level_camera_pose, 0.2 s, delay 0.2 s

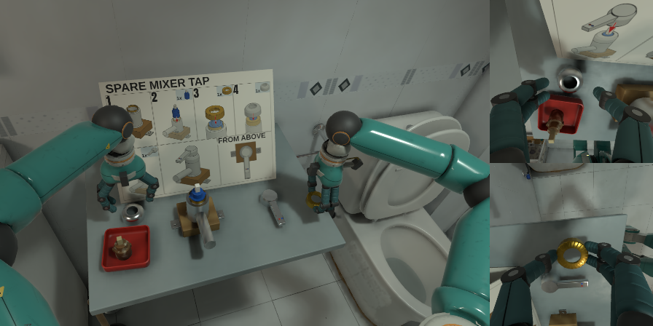R 243 684 537, 0 100 0, 27 0 -96, 38, tips 0 -28 145, 12 27 146, -12 28 146. L -208 678 494, -1 100 0, 95 1 30, 66, tips 0 42 145, 12 -41 146, -12 -41 147. Camera 1583, 7 73 68, 100 -9 0
R561671384500600500527500404038t500500500i500500500m500500500 L448669374499600500595501530066t500500500i500500500m500500500

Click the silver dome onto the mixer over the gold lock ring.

R553649383500600500550500413023t500525491i500479494m500478493 L448669374499600500595500530067
